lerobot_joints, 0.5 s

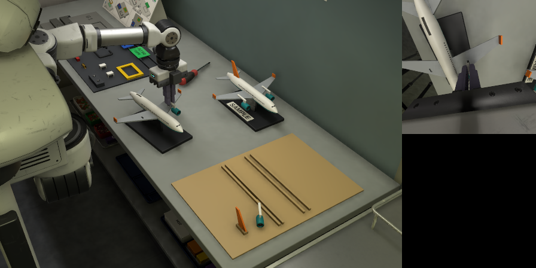R joints -84 107 98 92 72 82 -104, 668 336 100, -1 -1 -100, 99 15 -1, 5. Torso joints 641. Base. Camera 110 -750 907, 42 67 -61, 85 -52 0
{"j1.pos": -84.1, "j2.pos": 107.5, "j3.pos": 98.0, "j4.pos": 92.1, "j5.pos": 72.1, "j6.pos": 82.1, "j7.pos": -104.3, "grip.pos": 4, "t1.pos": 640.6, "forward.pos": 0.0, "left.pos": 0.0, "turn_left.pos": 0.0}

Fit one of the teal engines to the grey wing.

{"j1.pos": -83.9, "j2.pos": 106.6, "j3.pos": 98.9, "j4.pos": 92.4, "j5.pos": 73.0, "j6.pos": 81.1, "j7.pos": -104.6, "grip.pos": 0, "t1.pos": 640.6, "forward.pos": 0.0, "left.pos": 0.1, "turn_left.pos": 0.0}
